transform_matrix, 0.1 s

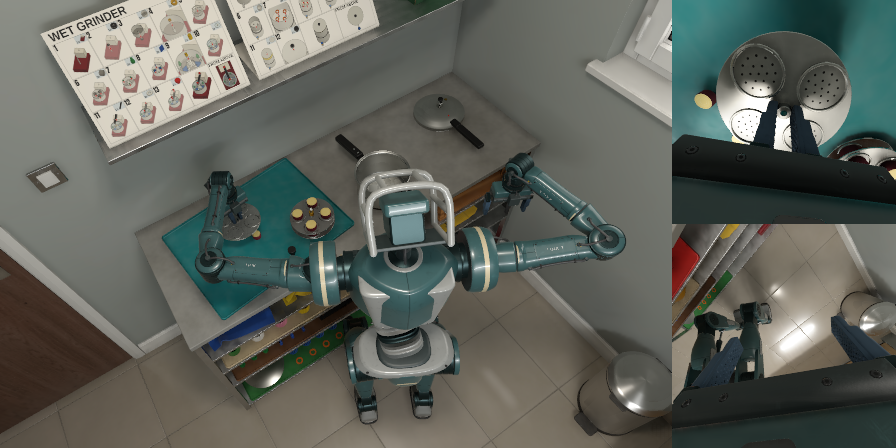R 275 -367 194, 0 0 -100, 0 -100 0, 110. L 408 525 101, 0 1 -100, 62 -79 -1, 17. Base. Camera -614 140 1498, 57 2 -82, -7 -100 -7
right matrix: 1.000 -0.001 0.000 0.275 -0.001 -1.000 0.000 -0.367 0.000 0.000 -1.000 0.194; gripper: 0.110
left matrix: 0.788 0.616 -0.004 0.408 0.616 -0.788 0.006 0.525 0.001 -0.007 -1.000 0.101; gripper: 0.017
base: 0.000 0.000 0.000

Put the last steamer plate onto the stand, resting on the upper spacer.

left matrix: 0.782 0.623 -0.005 0.414 0.623 -0.782 -0.006 0.470 -0.008 0.002 -1.000 0.114; gripper: 0.012
